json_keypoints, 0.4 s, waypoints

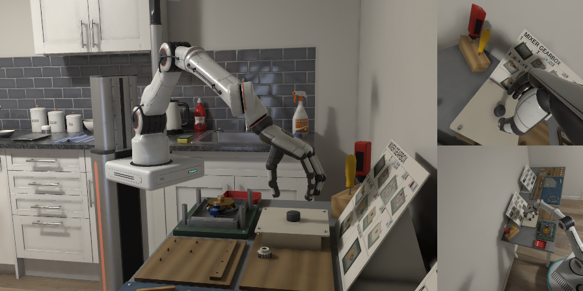R 802 -101 132, 0 0 -100, 86 51 0, 70, tips 21 21 177, 30 113 179, 6 111 178, -17 108 172, -39 113 155. Base. Camera 1460 -1108 471, -67 72 -17, 74 68 -2
{"arm": {"points": [801.6, -101.0, 251.6, 763.1, -124.2, 131.6, 840.5, -78.3, 131.6], "thumb": [21.0, 21.0, 177.0], "index": [30.1, 113.3, 178.8], "middle": [5.6, 111.3, 178.2], "ring": [-17.4, 108.3, 172.0], "little": [-39.0, 112.8, 155.2]}, "base": [0.0, 0.0, 0.000]}

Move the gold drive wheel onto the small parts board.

{"arm": {"points": [801.4, -100.7, 251.6, 734.5, -141.2, 131.6, 868.9, -61.3, 131.6], "thumb": [21.0, -15.1, 175.5], "index": [33.5, 146.0, 178.0], "middle": [8.5, 149.0, 177.8], "ring": [-14.5, 57.1, 95.6], "little": [-30.0, 55.0, 88.4]}, "base": [0.1, 0.2, 0.000]}
